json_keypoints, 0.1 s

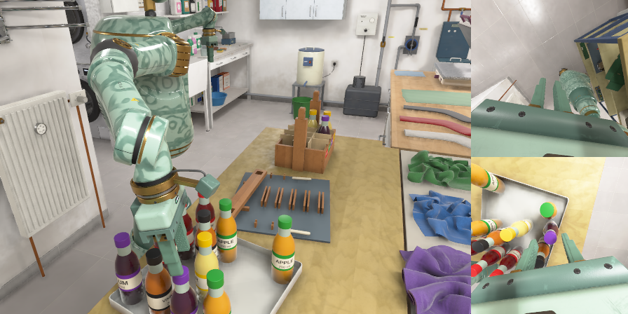R -100 -797 1059, 15 -8 -99, -45 -90 0, 47. L 414 494 1160, 0 0 -100, 3 -100 0, 16. Base. Camera -180 -1239 1440, 35 84 -42, 92 -39 -2
{"right": {"points": [-117.3, -788.3, 1177.4, -84.7, -767.2, 1059.0, -114.6, -827.4, 1059.2]}, "left": {"points": [413.7, 493.8, 1280.3, 414.3, 475.6, 1160.3, 413.4, 511.8, 1160.3]}, "base": [0.0, 0.0, 0.000]}

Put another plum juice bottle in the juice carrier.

{"right": {"points": [-117.6, -788.9, 1164.9, -85.0, -767.8, 1046.5, -114.9, -828.1, 1046.6]}, "left": {"points": [413.8, 494.0, 1280.2, 414.5, 475.7, 1160.2, 413.5, 511.9, 1160.2]}, "base": [0.1, 0.1, 0.000]}
